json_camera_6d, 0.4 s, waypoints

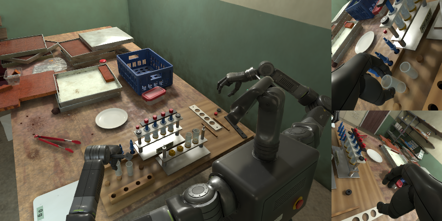R 310 -94 1112, -34 69 63, -92 -38 -9, 40, tips 14 20 124, 24 75 126, 6 75 125, -10 40 66, -21 39 59. L -216 235 930, -1 77 64, -4 64 -77, 24, tips 15 -28 124, 24 -68 125, 6 -68 125, -10 -41 61, -21 -40 55. Base. Camera 886, 1 -78 -62
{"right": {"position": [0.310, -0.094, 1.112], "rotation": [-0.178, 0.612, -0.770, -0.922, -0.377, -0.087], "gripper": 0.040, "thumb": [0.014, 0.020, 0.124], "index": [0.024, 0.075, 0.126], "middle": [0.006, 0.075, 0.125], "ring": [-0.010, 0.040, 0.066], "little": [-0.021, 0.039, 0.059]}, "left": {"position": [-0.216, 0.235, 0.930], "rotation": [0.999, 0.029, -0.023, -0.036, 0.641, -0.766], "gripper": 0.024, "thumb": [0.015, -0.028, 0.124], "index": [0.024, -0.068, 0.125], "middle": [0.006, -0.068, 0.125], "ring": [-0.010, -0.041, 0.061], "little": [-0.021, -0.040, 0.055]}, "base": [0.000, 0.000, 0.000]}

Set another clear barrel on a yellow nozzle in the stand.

{"right": {"position": [0.310, -0.094, 1.112], "rotation": [-0.178, 0.612, -0.770, -0.922, -0.378, -0.087], "gripper": 0.040, "thumb": [0.015, 0.019, 0.124], "index": [0.024, 0.074, 0.126], "middle": [0.006, 0.075, 0.125], "ring": [-0.010, 0.040, 0.066], "little": [-0.021, 0.039, 0.059]}, "left": {"position": [-0.168, 0.158, 0.895], "rotation": [0.999, 0.029, -0.025, -0.038, 0.640, -0.768], "gripper": 0.009, "thumb": [0.015, -0.038, 0.122], "index": [0.023, -0.062, 0.124], "middle": [0.006, -0.063, 0.124], "ring": [-0.010, -0.041, 0.057], "little": [-0.021, -0.041, 0.052]}, "base": [0.000, 0.000, 0.000]}
